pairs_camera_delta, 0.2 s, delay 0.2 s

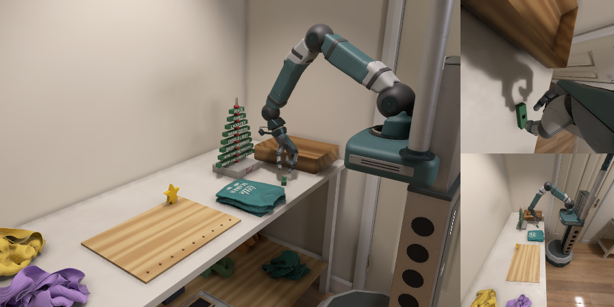R 222 61 1536, -21 94 -27, 92 28 26, 13, tips 15 27 124, 15 67 125, 7 43 74. Base. Camera 1371, 0 -94 -33

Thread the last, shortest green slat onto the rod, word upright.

position x=+0 y=-2 z=-2 rotation rx=+0.1 ry=-35.7 rz=+9.7 grip=+1 thumb thumb_x=+0 thumb_y=-1 thumb_z=+0 index index_x=+0 index_y=+0 index_z=+0 middle middle_x=+0 middle_y=+0 middle_z=+0 | base forward=+0 left=+0 turn_left=+0.0
